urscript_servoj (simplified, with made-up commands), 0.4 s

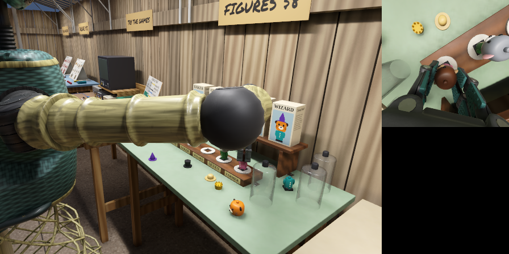R joints 105 55 73 103 97 83 -90, 749 -318 99, 1 -1 -100, 70 71 0, 42. Torso joints 540. Base. Camera 94 -955 505, 51 80 -32, 85 -53 2
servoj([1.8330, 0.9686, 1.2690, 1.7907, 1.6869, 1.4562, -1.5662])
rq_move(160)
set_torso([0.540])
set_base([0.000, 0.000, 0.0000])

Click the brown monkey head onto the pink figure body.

servoj([1.8365, 0.9690, 1.2701, 1.7911, 1.6889, 1.4593, -1.5665])
rq_move(181)
set_base([0.000, 0.000, -0.0002])
